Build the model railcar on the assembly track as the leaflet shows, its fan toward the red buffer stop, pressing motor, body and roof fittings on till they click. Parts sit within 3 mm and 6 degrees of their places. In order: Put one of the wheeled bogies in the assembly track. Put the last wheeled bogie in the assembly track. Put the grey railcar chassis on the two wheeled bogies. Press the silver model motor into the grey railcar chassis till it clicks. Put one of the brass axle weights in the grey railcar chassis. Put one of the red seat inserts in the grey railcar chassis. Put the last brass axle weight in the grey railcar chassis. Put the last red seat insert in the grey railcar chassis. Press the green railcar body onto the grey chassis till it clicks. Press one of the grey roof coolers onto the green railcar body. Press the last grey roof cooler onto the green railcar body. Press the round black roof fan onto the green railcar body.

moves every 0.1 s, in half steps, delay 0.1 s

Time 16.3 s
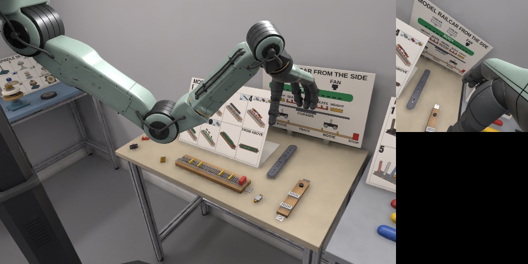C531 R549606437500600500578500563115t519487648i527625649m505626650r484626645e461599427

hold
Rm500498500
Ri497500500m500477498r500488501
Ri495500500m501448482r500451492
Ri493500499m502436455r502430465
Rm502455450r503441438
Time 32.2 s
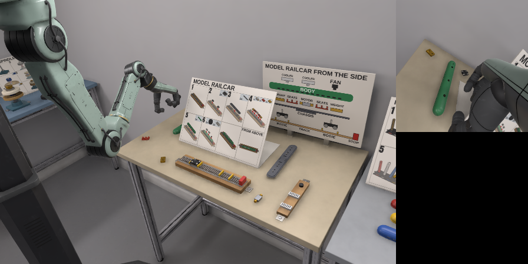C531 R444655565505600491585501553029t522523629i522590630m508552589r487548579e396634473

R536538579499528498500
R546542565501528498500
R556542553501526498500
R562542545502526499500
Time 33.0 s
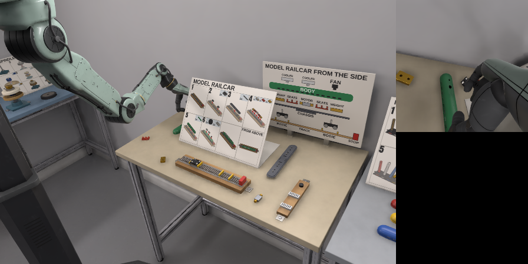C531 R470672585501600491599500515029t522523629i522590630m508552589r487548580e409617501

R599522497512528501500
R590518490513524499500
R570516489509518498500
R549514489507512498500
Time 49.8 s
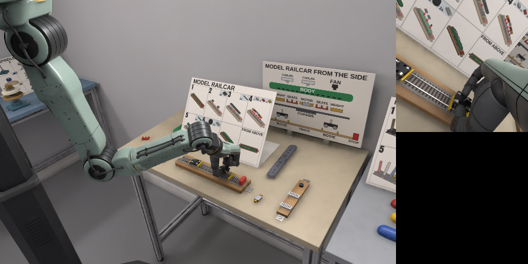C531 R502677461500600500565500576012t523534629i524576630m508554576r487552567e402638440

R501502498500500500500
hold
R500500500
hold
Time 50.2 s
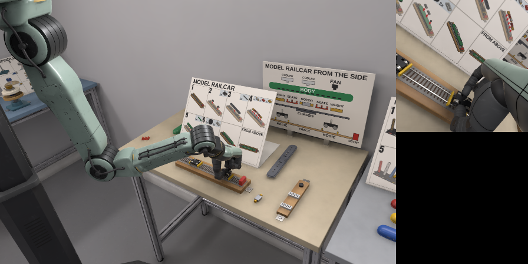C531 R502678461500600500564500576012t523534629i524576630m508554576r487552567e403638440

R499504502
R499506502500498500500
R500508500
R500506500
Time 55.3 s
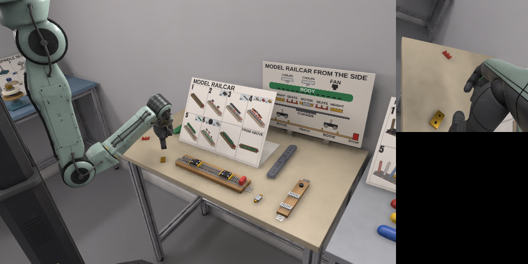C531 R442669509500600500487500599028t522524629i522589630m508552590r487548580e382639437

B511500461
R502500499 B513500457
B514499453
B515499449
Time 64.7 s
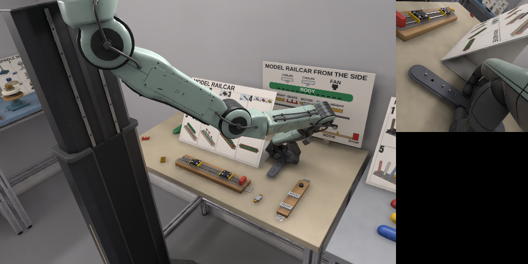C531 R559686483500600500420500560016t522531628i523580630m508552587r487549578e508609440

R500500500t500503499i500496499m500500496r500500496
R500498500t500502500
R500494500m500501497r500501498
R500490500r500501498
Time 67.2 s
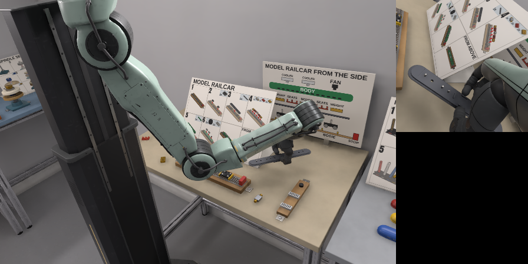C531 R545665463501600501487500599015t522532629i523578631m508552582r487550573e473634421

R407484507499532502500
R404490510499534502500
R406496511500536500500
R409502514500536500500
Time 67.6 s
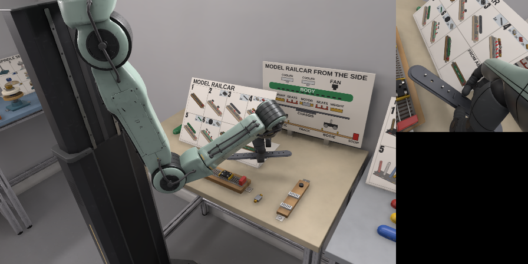C531 R527663465500600500511500599015t522532629i523579631m508552582r487550573e448639417

R415506515500534500500
R417508514500534500500
R419510514500536500500
R423512515501534498500
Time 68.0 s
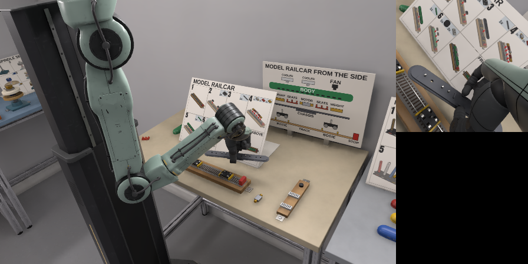C531 R508664468501600499538500593015t522532629i523579631m508552582r487550573e423638409

R430514513501532498500
R437518511501528498500
R447520510501524498500
R462520508500518500500
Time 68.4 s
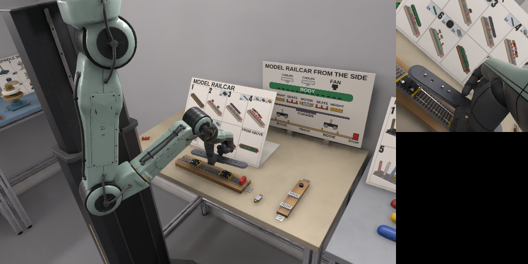C531 R493668471502600498558500581015t522532629i523579631m508552582r487550573e411633393

R476518506500510500500
R489510503
hold
hold
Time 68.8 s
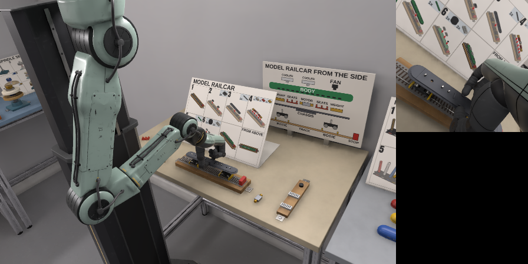C531 R489671472502600498564500577015t522532629i523579631m508552582r487550573e411632389

R495500503500502500500
R492500506
R495500505
R498500501
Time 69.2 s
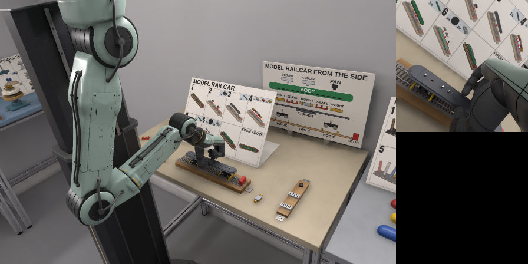C531 R488672472502600498564500576015t522532629i523579631m508552582r487550573e411631387

R500500500
hold
hold
R500502500
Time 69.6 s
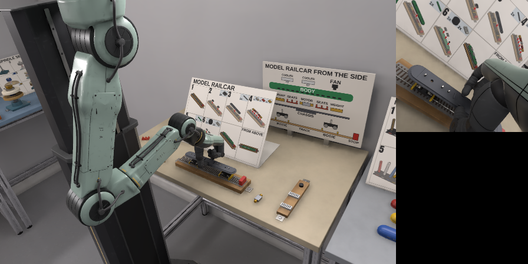C531 R488672472502600498564500577015t522532629i523579631m508552582r487550573e411631387

R500506500
R500508500500498500500
R500506500
R500508500
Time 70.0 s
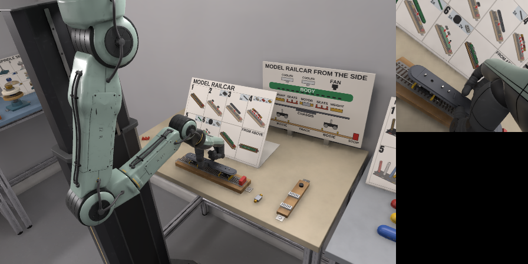C531 R488674473502600498564500577015t522532629i523579631m508552582r487550573e411631387

R500514500
R498516499
R498514499
R500506500
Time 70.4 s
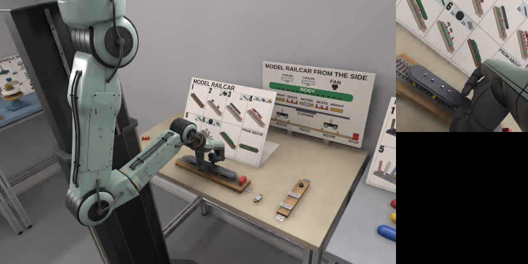C531 R488677472502600498564500577015t522532629i523579631m508552582r487550573e411631387

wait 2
R500500500t500501499i500498499
Rt500500501i500499500
Rt500499500i500501500
hold
Rt500498500i500502500
Rt500498500i500502500
Rt500495500i499505500
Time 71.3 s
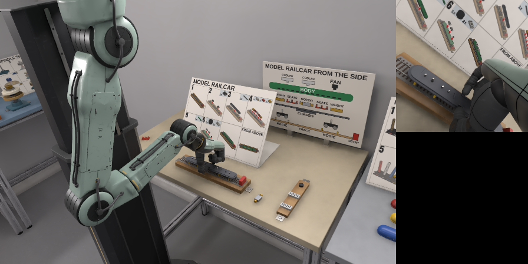C531 R488678473502600498564500577019t522529629i523581631m508552582r487550573e411631387

Ri499506499m500500504r500499503
Rt500498499i499504499m500500505r500499505
Rm500500505r500499505
R502496501t500499500i500501500m500500503r500500504
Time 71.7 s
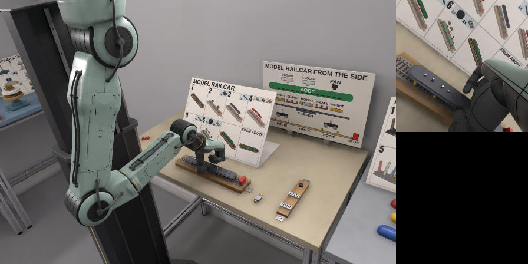C531 R488678473502600498564500577024t522526629i522586630m508552587r487549577e411631387

R509480496t500497500i500504500m500500502r500500502
R522462490
R541464480499500498500m500500501
R557474475
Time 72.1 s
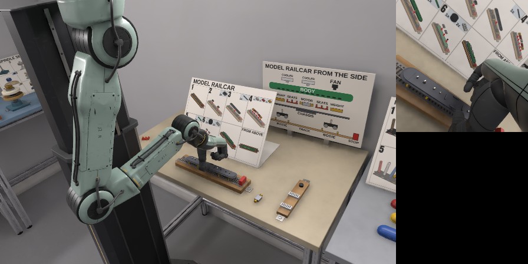C531 R493672470503600498564499577029t522523629i522590631m508552589r487549579e410632392

R565482469
R571488464501498498500
R572492460
R569496453500498500500
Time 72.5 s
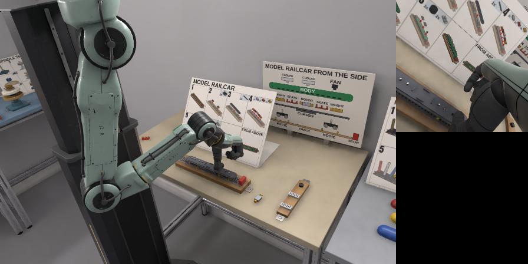C531 R508668463504600499563498578029t522523629i522590631m508552589r487549579e414636405

R567500446500498500500
R565504439502500501500
R556510429502502501500
R544516419501506502500
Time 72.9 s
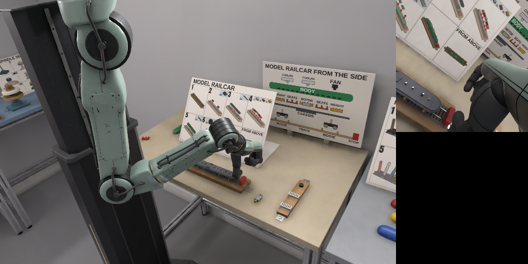C531 R522670449504600501562497578029t522523629i522590631m508552589r487549579e423638414

R528520416501510502500
R514524423502510501500
R503528445500508500500
R499528468498506499500
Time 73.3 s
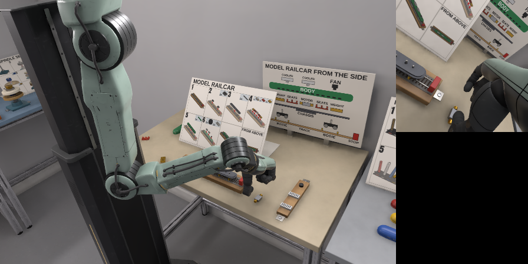C531 R526675433503600504567496574029t522523629i522590631m508552589r487549579e425639418

R499518487
R499506498
hold
hold
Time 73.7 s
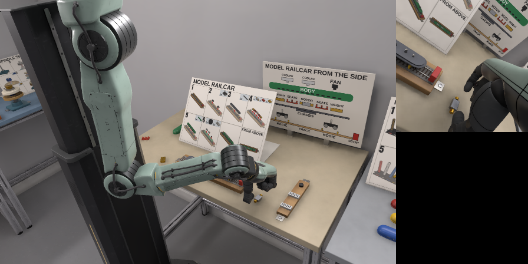C531 R526677431503600503568496573029t522523629i522590631m508552589r487549579e424638418

R505516505499500502500
R507530510
R506534508
R501532502
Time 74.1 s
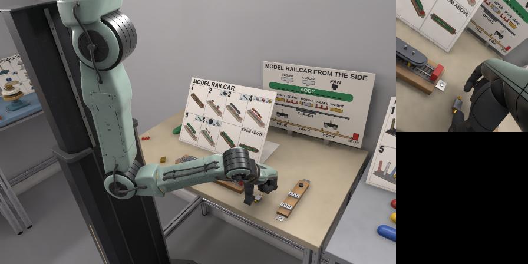C531 R527682433502600502568497573029t522523629i522590631m508552589r487549579e425638418

R498524499
R499516498
R500508500
hold
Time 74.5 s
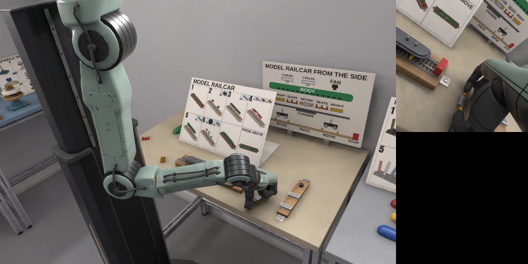C531 R527686433502600503568497573029t522523629i522590631m508552589r487549579e424638418

hold
hold
Rt500503500i500497500
Rt500504500i500495500
Rt500505500i500495500
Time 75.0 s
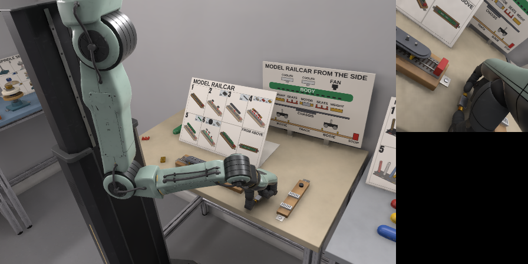C531 R527686433502600503568497573025t522525629i522587631m508552589r487549579e424638418

Rt500504500i501495500
Rt500503500i501495500
Rt500499500i500499500
Rt500501499i500498499m500500499r500500499
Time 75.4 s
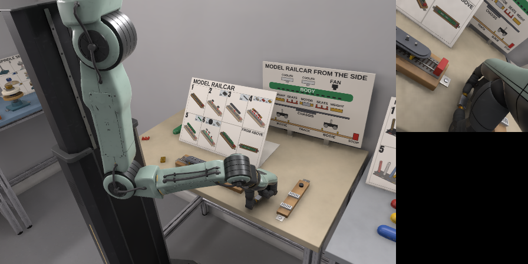C531 R527686433502600503568497573021t522527629i523584631m508552589r487549579e424638418

Rt500504499i500496498m500500496r500500496
Rt501505499i501495498
Rt501506498i501493498m500500496r500500496
R500496500m500500496r500500497
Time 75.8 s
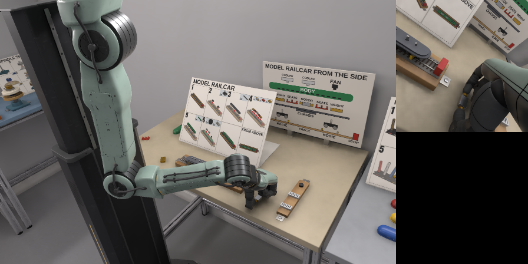C531 R527686433502600503568497573020t522528629i523583630m508552585r487549575e424638418

R500490500m500500496r500500497
R500484500m500500496r500501497
R500482500m500500496r500501497
R500488500
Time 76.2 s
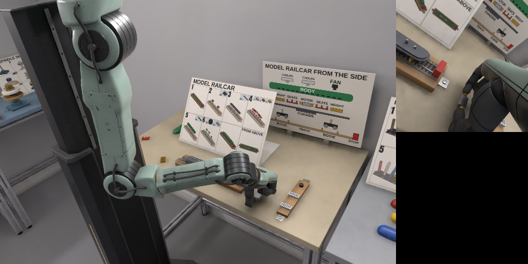C531 R527683433502600503568497573020t523529629i523583630m508552580r487550571e424638418

Rm500500497r500501497
hold
Rm500501498r500501498
R502498499500502500500
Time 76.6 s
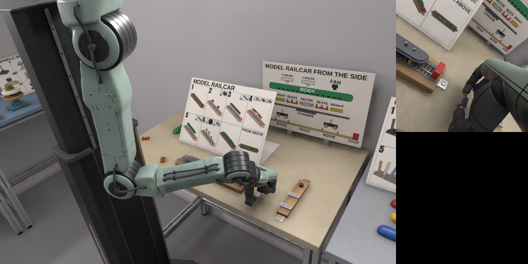C531 R527683433502600503568497573020t523529629i523583630m508553577r487551568e425638418

R511484491500506500500
R522468481500512500500
R537464467500522500500
R550470456500530500500
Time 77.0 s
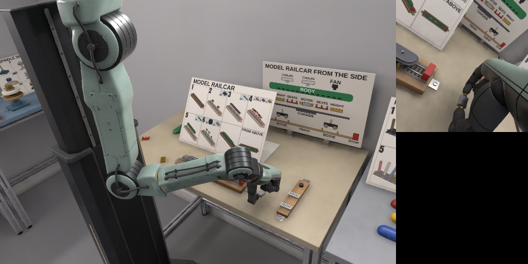C531 R532677429502600502575497566020t523529629i523583630m508553576r487551568e428639418

R557478452500534500500
R557486452500536500500
R556494449498536499500
R556500449498536499500
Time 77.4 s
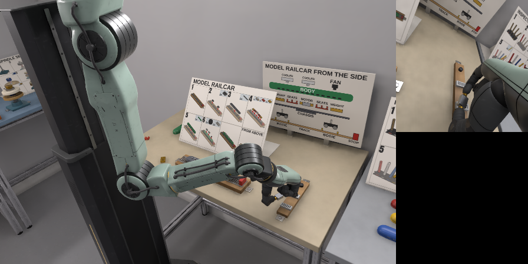C531 R544674418503600502590497544020t523529629i523583630m508553576r487551568e437639416

R557506452498534499500
R557512452499534498500
R552522457499532498500
R542530462498526499500
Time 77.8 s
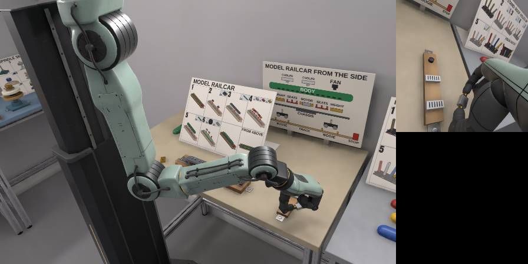C531 R557677407503600501598497519020t523529629i523583630m508553576r487551568e445639414

R528532475498518499500
R514530487499510498500
R505518495499504498500
R500508500
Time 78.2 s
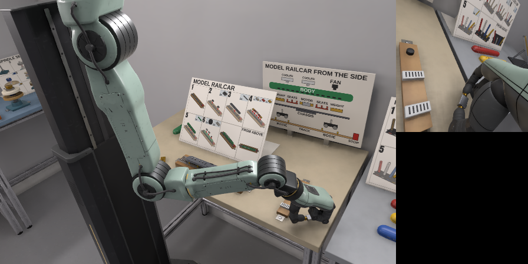C531 R561683403503600501599497510020t523529629i523583630m508553576r487551568e447639414

hold
hold
R500508500
R500516500
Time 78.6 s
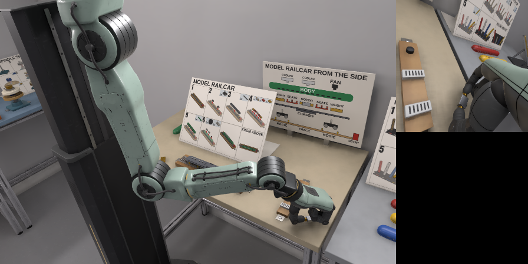C531 R561684403504600500599496510020t523529629i523583630m508553576r487551568e446639414

R500518500
R500512500
R500506500
hold
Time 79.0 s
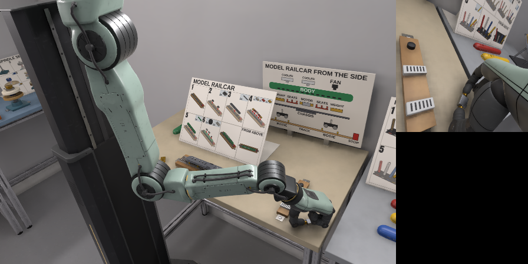C531 R561686403504600500599496510020t523529628i523583630m508553576r487551568e446639414

hold
Rt500502499i501497499
Rt500500501i500499500
Rt500499500i500501500
hold
Rt500498500i500501500
R500500500t500498500
Rt499495501i499504500
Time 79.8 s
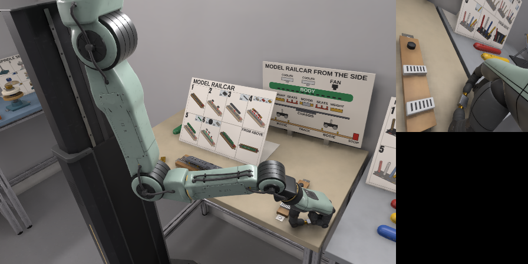C531 R561686403503600500599496510023t523527628i523585631m508553576r487551568e446639414

Rt499495501
R500498500t499501501i500498500m500499513r500497512
R500482500500496500500t500505500i501495500
R500466500500490500500i501495500
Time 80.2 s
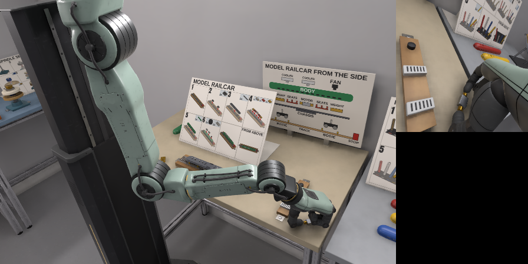C531 R561685403503600501599497512023t522526629i522585631m508552586r487548577e446639414

R502468499500480500500t500505500i500497500
R502478499500470500500t500503500m500500501
R502486499500466500500t500499500
R501492498500464500500t500500499i500497499m500500499r500501499
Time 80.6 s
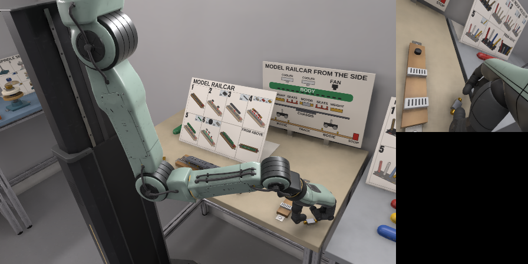C531 R561679403504600501595496531018t522530629i523582631m508552589r487548580e451639412

R502494499500464500500t500499500i500499500m500501500r500501500
R502496499502464501500i500499500
R502496499502464501500t500501500i500501500m500500501r500500501
R501496498500466500500i500501500
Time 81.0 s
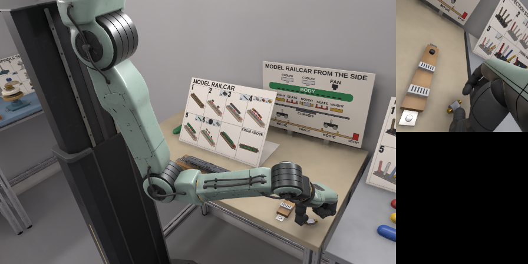C531 R562678403504600502580496559017t522530629i523581630m508553590r487549580e458638409

R500496500500466500500
R500496500501464502500
R500496500501464502500
R502496499500466500500
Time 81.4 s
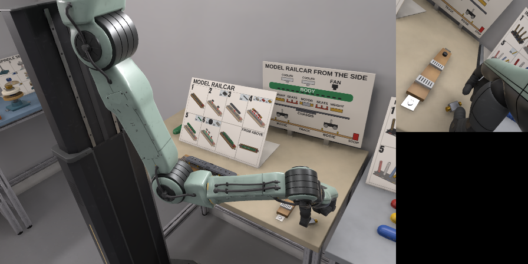C531 R562678403503600503564496577017t522531629i523581630m508553590r487549580e466636405

R502496499500466500500
R500496500499464502500
R500496500499464502500
R502496501500464500500
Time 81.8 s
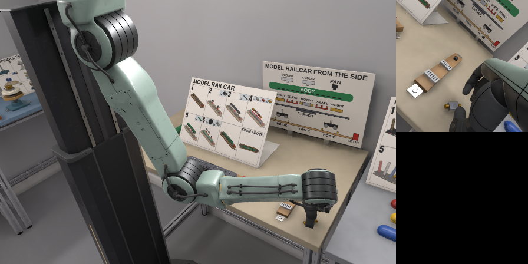C531 R562677403502600503541497591017t522531629i523581630m508553590r487549580e474633402

R502494501500464500500
R500496500501466502500
R501496498501466502500
R501498498500464500500
